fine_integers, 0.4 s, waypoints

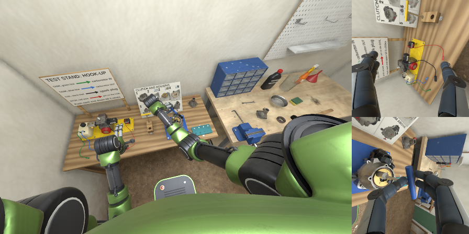R 620 -88 1103, 33 -74 -59, 25 -54 81, 15, tips 0 -15 144, 12 16 147, -12 17 147. L 447 248 1147, 76 5 -64, -64 -5 -76, 126, tips 0 75 145, 12 -74 147, -12 -74 147. Base. Head -12 58. Camera 101 -13 1833, 52 -11 -85, -21 -98 0
62036,-8763,110336,21612,4694,2344,1460,0,-1510,14420,1152,1637,14659,-1152,1681,14703,44661,24778,114696,-17529,16353,-7616,12610,0,7518,14543,1151,-7407,14654,-1152,-7406,14654,0,0,0,-2080,10136

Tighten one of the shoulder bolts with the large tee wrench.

61601,-7866,112113,21506,5364,2679,1813,0,-1718,14422,1152,1795,14670,-1151,1799,14711,44708,24799,114662,-17527,16355,-7611,12610,0,7519,14542,1151,-7410,14652,-1151,-7410,14652,6,-5,0,-2085,10136
